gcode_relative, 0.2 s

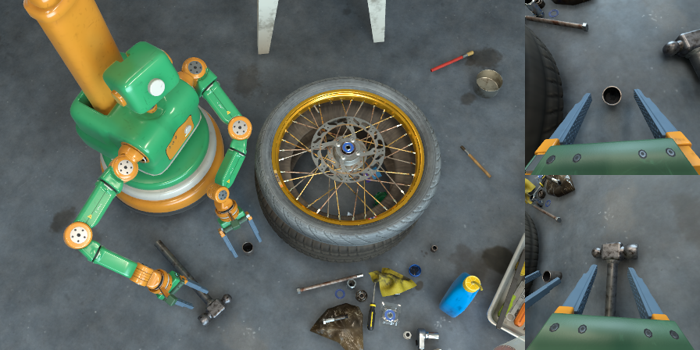R 375 -354 76, 53 18 -83, -29 -88 -38, 57. L 414 -132 43, 51 -25 -82, -45 -89 0, 80. Camera 836 -517 1822, -26 32 -91, 86 51 -6

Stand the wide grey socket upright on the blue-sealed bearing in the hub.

T2 G91 G1 X6.3 Y-3.1 Z-12.8
